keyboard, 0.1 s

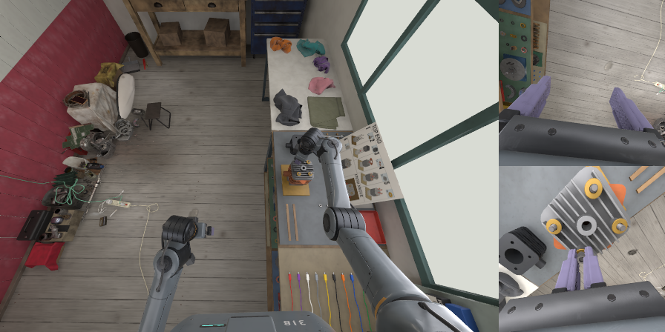R 255 783 374, 0 100 0, -51 0 -86, 12. L -203 720 26, 0 100 0, -100 0 -3, 94. Base. Head -2 66. Camera 1009, 0 92 40, 100 0 0

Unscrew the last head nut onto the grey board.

R> q12 x12
